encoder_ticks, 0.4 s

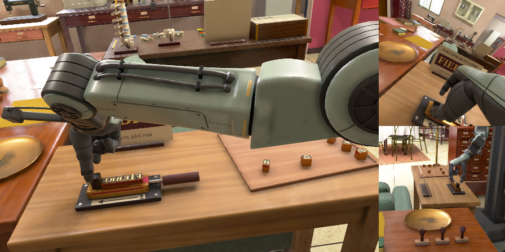R joints -62 34 59 -36 -73 79, 508 566 862, 7 17 -98, 98 -17 4, 22, tips 22 25 150, 20 80 150, 8 53 89, -13 49 79. Torso joints 696. Camera -24 452 1213, 86 -15 -49, -21 -98 -7
1348,2439,2718,1642,1217,2947,22,22,25,150,20,80,150,8,53,89,-13,49,79,696

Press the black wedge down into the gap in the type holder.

1339,2433,2691,1633,1238,2975,15,19,32,149,20,79,150,8,53,89,-13,49,79,696
